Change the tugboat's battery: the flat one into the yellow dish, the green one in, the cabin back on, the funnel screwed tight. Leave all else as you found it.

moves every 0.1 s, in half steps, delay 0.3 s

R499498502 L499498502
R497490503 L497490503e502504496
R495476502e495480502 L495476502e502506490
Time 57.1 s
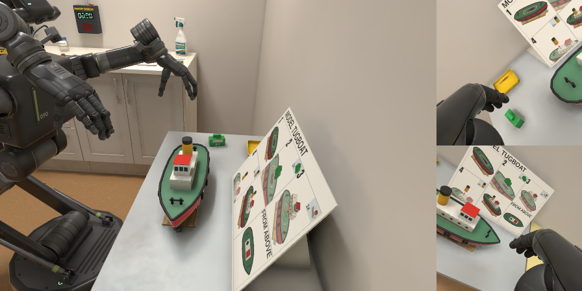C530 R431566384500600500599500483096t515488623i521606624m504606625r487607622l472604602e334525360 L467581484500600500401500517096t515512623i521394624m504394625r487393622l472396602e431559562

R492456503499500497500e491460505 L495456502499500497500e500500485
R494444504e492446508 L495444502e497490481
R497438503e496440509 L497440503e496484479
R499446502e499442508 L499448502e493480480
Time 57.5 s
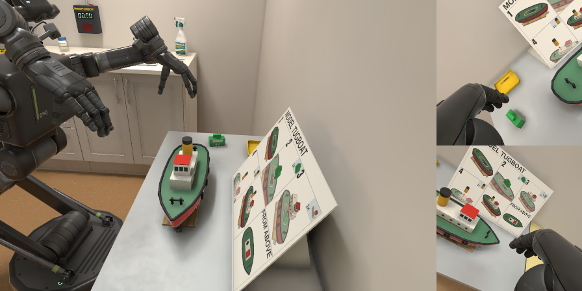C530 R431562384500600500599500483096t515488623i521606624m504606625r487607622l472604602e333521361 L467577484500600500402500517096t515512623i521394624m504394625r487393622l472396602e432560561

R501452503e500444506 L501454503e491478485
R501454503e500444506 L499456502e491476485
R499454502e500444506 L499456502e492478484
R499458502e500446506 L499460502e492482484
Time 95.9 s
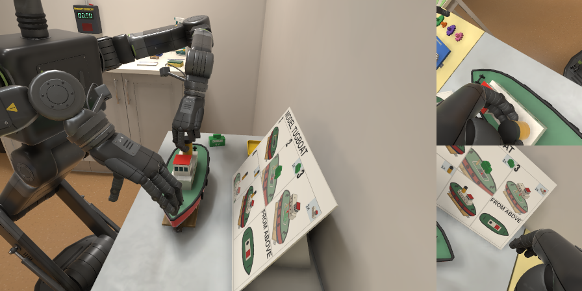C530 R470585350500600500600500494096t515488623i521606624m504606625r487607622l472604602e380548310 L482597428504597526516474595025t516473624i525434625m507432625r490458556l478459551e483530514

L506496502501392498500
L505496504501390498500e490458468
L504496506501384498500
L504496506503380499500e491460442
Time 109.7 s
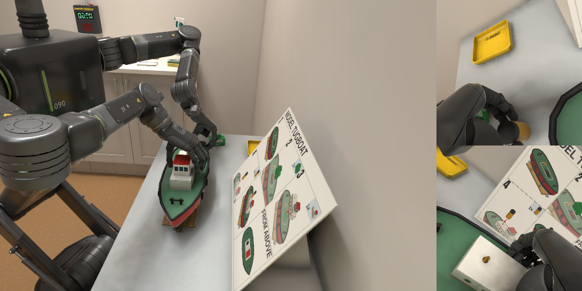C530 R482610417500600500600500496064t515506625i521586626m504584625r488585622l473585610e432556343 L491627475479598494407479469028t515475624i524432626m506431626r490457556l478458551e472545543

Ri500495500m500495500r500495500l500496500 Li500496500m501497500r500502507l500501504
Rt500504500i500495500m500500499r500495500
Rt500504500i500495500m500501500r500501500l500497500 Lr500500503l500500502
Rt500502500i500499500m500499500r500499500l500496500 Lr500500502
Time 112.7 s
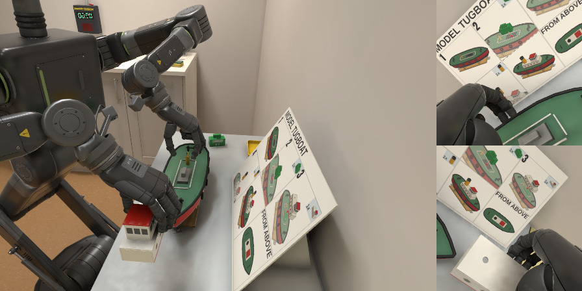C530 R473595348500600500600500495051t516512624i521578625m504578625r487578621l473577610e380550310 L481600411500600501400500505040t515481624i524425626m507426626r490460566l478461560e484527482

L497500501
hold
hold
hold
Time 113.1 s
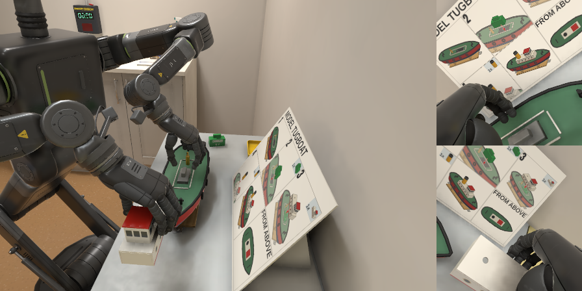C530 R473594348500600500600500495051t515512624i521578625m504578625r487578621l473577610e380550310 L482605411500600500400500505040t515481624i524425626m507426626r490460566l478461560e485529481

hold
R500496506 L500498506
hold
L500498506
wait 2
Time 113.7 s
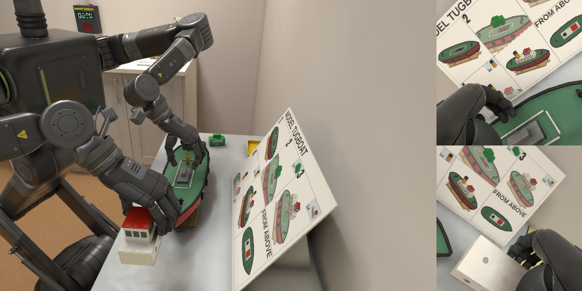C530 R473594348500600500600500495051t515512624i521578625m504578625r487578621l473577610e380550310 L482605411500600500400500505040t515481624i524425626m507426626r490460566l478461560e485529482

R498498504
L499500502t500497501i500505500m500505500
L497508501t500495501i500506500m500506500
L496516500t500495500i500507500m500506500
L496518500t500494500i500507500m500506500
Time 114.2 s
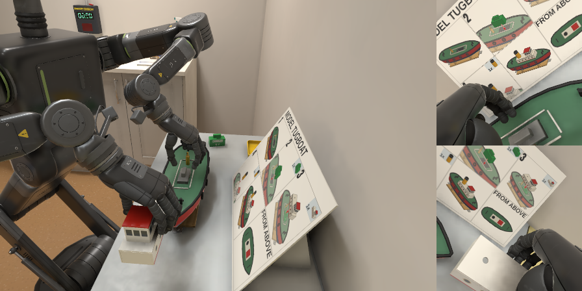C530 R473594349500600500600500495051t515512624i521578625m504578625r487578621l473577610e380550310 L482605412500600500400500505039t515480624i524426626m507427626r490460566l478461560e485529482

L496518500t500494500i500507500m500506500
L497514503t500495500i500507500m500506500
L498510504t500494500i500507500m500506500
Lt500494500i500507500m500506500
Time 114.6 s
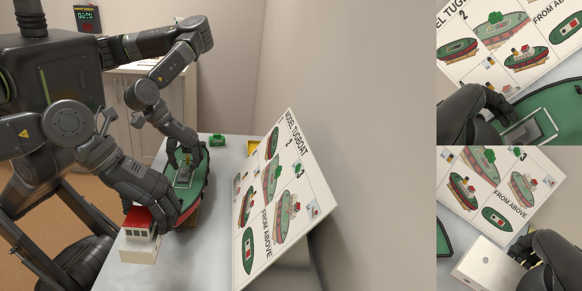C530 R473594349500600500600500495051t515512624i521578625m504578625r487578621l473577610e380550310 L481608411500600500400500505023t515473625i524435626m507435626r490460566l478461560e485532481

L499500502t500494500i500507500m500506500
Lt500494499i499502499m500506499
Lt500497499i499504499m500502499
Lt500493498i499506498m499503498r500500499l501500499
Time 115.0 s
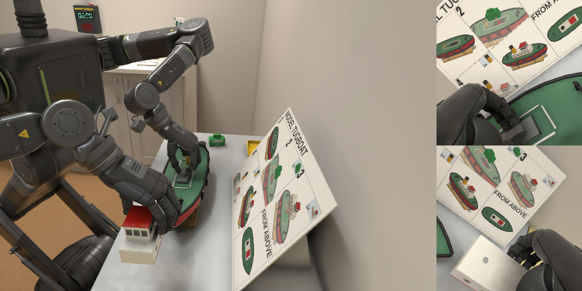C530 R473594349500600500600500495051t515512624i521578625m504578625r487578621l473577610e380550310 L481610411500600500400500505010t515467625i525442627m507442626r490460566l478461560e485533481

Lt501488496i499508497m499505497r500500497l501500497
Lt501486496i498509497m499506497
Lr500500497
L498496504r500500497l501499497
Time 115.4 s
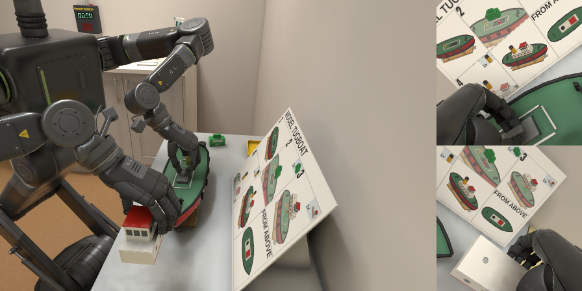C530 R473594349500600500600500495051t515512624i521578625m504578625r487578621l473577610e380550310 L481610411500600500400500505008t515466625i525444626m506443625r490460565l479461558e485533480

L498488504
L499474502r500500497
L499458502r500500497l500500498e492470503
L499444502e491464507
